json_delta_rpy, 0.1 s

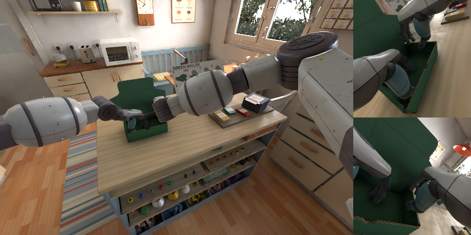R 846 -150 77, 38 -9 -92, 91 -15 39, 35, tips 22 31 153, 31 90 155, 6 83 154. L 807 -21 24, -5 -13 -99, -75 65 -5, 59, tips 22 -19 153, 30 -98 155, 6 -98 155. Base. Head -19 38. Camera 202 -26 551, 75 -26 -61, -33 -95 0

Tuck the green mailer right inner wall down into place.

{"right": {"position": {"x": -0.6, "y": 0.5, "z": 2.4}, "rotation": {"roll": 0.5, "pitch": -2.3, "yaw": -1.3}, "grip": 0.14, "thumb": {"thumb_x": -0.2, "thumb_y": -1.7, "thumb_z": 0.8}, "index": {"index_x": 0.0, "index_y": 1.4, "index_z": 1.0}}, "left": {"grip": 0.61}}
